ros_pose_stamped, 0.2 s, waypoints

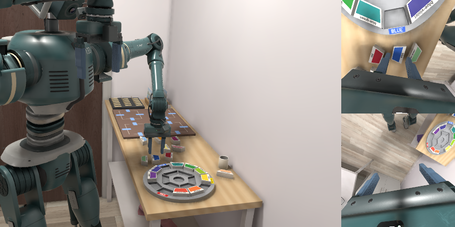R 336 -105 503, 0 0 -100, 0 100 0, 110. L 180 401 55, 0 -1 -100, -72 -69 0, 42. Base. Camera 940 -722 683, -50 81 -32, 83 55 7
right_pose: {position: {x: 0.3363, y: -0.1050, z: 0.5034}, orientation: {x: 0.000, y: -1.000, z: 0.000, w: 0.000}}
right_gripper: {position: 0.1100}
left_pose: {position: {x: 0.1802, y: 0.4010, z: 0.0551}, orientation: {x: 0.919, y: -0.394, z: 0.003, w: 0.004}}
left_gripper: {position: 0.0424}
base: {forward: 0.0000, left: 0.0000, turn_left: 0.000}

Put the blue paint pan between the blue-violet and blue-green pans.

right_pose: {position: {x: 0.3365, y: -0.1050, z: 0.5035}, orientation: {x: 0.000, y: -1.000, z: 0.000, w: 0.000}}
left_pose: {position: {x: 0.1796, y: 0.4004, z: 0.0495}, orientation: {x: 0.919, y: -0.394, z: 0.003, w: 0.003}}
